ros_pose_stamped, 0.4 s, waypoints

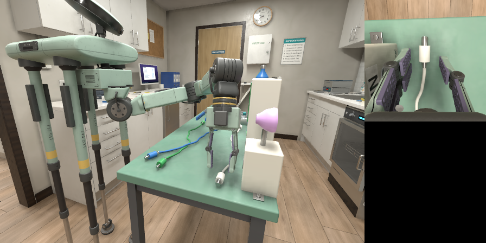R 735 -203 929, 4 -26 -96, -100 2 -5, 46. Base. Camera 796 -627 1154, -37 89 -26, 93 38 0
pose: {position: {x: 0.7353, y: -0.2031, z: 0.9288}, orientation: {x: 0.692, y: -0.709, z: 0.109, w: 0.076}}
gripper: {position: 0.0457}
base: {forward: 0.0000, left: 0.0000, turn_left: 0.000}

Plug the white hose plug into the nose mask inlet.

pose: {position: {x: 0.7327, y: -0.2020, z: 0.9048}, orientation: {x: 0.691, y: -0.710, z: 0.097, w: 0.089}}
gripper: {position: 0.0357}
base: {forward: -0.0002, left: -0.0001, turn_left: 0.000}
